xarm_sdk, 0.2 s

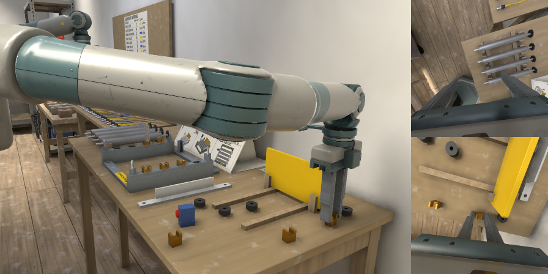R 640 -598 28, 1 0 -100, 100 -7 1, 29. L 514 435 250, 0 0 -100, 95 -31 0, 128. Base. Camera -27 -907 375, 65 72 -24, 74 -67 1
right.set_servo_cartesian([640.5, -597.6, 27.9, 179.7, 0.1, 86.2])
right.set_gripper_position(192)
left.set_servo_cartesian([514.4, 434.8, 249.9, 179.9, -0.1, 72.1])
left.set_gripper_position(850)
base.move(0.0, 0.0, 0.0)

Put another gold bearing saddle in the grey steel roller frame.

right.set_servo_cartesian([640.6, -597.3, 28.0, 179.6, 0.1, 86.2])
right.set_gripper_position(74)
left.set_servo_cartesian([514.4, 434.7, 249.9, 179.9, -0.1, 72.1])
base.move(-0.1, -0.1, 0.0)
